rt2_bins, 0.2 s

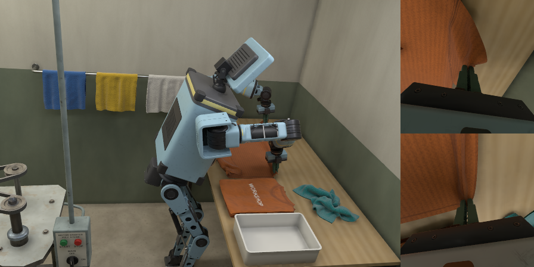R 474 -7 842, 16 1 -99, 99 1 16, 4. L 551 462 914, 17 -1 -98, 98 -1 17, 3. Base. Camera -342 -1659 1981, 19 86 -47, 98 -15 11

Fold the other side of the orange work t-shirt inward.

0 124 128 131 129 120 128 250 114 128 136 127 121 128 249 128 128 128
